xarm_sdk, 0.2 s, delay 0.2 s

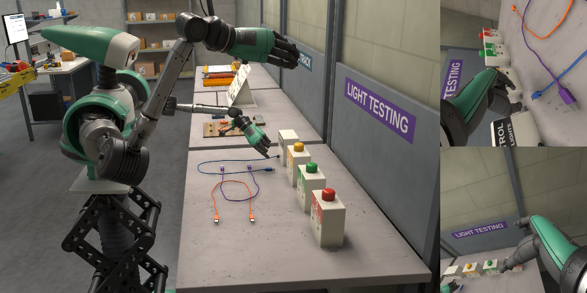R 493 -374 591, 38 72 -57, 92 -36 16, 96, tips 15 -12 123, 21 106 124, 4 106 125, -13 107 122, -28 104 102. L 577 257 84, 61 8 -79, -12 99 1, 20, tips 15 -22 125, 15 -71 125, 6 -43 74, -10 -41 66, -21 -39 60. Base. Camera 350 -1302 733, 2 93 -36, 100 -4 -4
right.set_servo_cartesian([492.7, -374.1, 591.2, 164.0, -53.5, 81.7])
right.set_gripper_position(850)
right.move_thumb(14.9, -12.0, 123.1)
right.move_index(21.1, 105.6, 124.2)
right.move_middle(3.9, 106.3, 125.3)
right.move_ring(-12.5, 106.7, 121.6)
right.move_little(-28.1, 104.4, 102.2)
left.set_servo_cartesian([577.3, 256.7, 83.5, 179.3, 38.1, -173.8])
left.set_gripper_position(179)
left.move_thumb(14.8, -22.1, 124.6)
left.move_index(15.0, -71.3, 125.5)
left.move_middle(6.2, -43.4, 74.4)
left.move_ring(-9.8, -40.6, 66.5)
left.move_little(-21.3, -39.1, 59.9)
base.move(0.0, 0.0, 0.0)

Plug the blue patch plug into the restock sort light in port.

right.set_servo_cartesian([492.8, -374.0, 591.2, 164.0, -53.4, 81.7])
left.set_servo_cartesian([581.8, 255.8, 47.1, 180.9, 44.4, -181.0])
left.set_gripper_position(176)
left.move_thumb(15.4, -21.9, 124.4)
left.move_index(14.8, -71.1, 124.9)
left.move_middle(6.1, -43.4, 74.5)
left.move_ring(-9.9, -40.5, 65.9)
left.move_little(-21.5, -39.1, 59.8)
base.move(-0.1, -0.1, 0.0)
